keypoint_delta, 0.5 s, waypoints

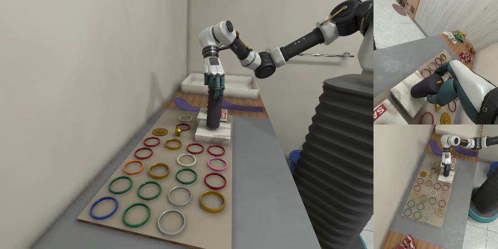R 121 230 734, 1 100 0, 13 0 -99, 50, tips 14 11 124, 23 77 125, 6 76 125, -11 43 56, -22 42 51. Base. Camera 438, 1 45 89, 100 -2 0

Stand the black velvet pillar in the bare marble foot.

R503497501501500485497500515t501524496i499488498m500490497r500500500l501499500 B500500500
